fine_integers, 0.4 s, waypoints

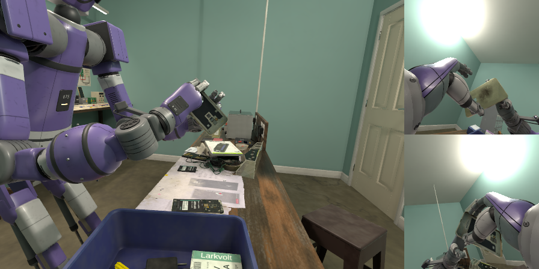R 468 -32 314, 0 100 0, 71 -1 71, 56, tips 14 11 124, 24 81 125, 7 84 125, -10 42 56. L 497 59 284, 0 -100 1, -71 0 -71, 92, tips 15 7 124, 24 -101 125, 6 -101 125, -10 -40 66. Base. Camera 598 -627 329, -15 97 -20, 99 16 5
46760,-3232,31399,-7294,-17559,-17663,5590,1383,1146,12445,2364,8091,12543,653,8382,12504,-991,4225,5646,49683,5898,28371,7278,-17547,17646,9242,1526,660,12411,2375,-10079,12528,585,-10084,12525,-1002,-3994,6632,0,0,0

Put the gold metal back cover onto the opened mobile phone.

46723,-2239,31343,-7300,-17573,-17661,4107,1543,2519,12334,2272,7317,12464,649,7795,12413,-989,4229,5639,49607,5037,28386,7313,-17561,17640,9212,1520,675,12406,2303,-10060,12530,586,-10068,12526,-999,-3994,6622,-7,-17,3
